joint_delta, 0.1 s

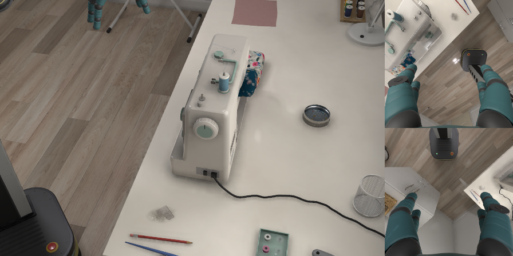R joints 138 -4 -103 61 139 -100 -26, 406 71 581, 0 0 -100, 0 100 0, 112, tips 19 -66 131, 19 66 131, -19 66 131, -19 -66 131. L joints 26 127 -14 102 -54 98 -89, 326 478 522, 0 0 -100, 0 -100 0, 112, tips 19 66 131, 19 -66 131, -19 -66 131, -19 66 131. Torso joints 793. Camera 1254 137 1073, -62 36 -70, 52 86 -2

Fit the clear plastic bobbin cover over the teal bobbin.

R499501500505499503502500 L504499494504498497501500
